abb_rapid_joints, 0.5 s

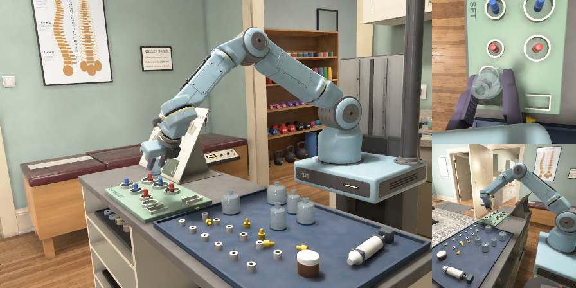R joints 18 50 19 81 -80 67 -86, 680 -178 133, 11 -56 -82, -98 -18 0, 30. Torso joints 520. Base. Camera 1108 763 373, -55 -81 -18, -82 57 -6
MoveAbsJ [17.7,50.3,19.3,81.3,-80.1,67.4,-86.4], vmax, fine, tool0;
g_MoveTo 30.0;
Set_torso [520.3];
Set_base [0.0,0.0,0.0];

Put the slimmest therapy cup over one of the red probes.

MoveAbsJ [20.0,59.1,16.8,74.4,-81.0,61.8,-86.1], vmax, fine, tool0;
g_MoveTo 26.3;
Set_base [0.0,-0.2,0.0];
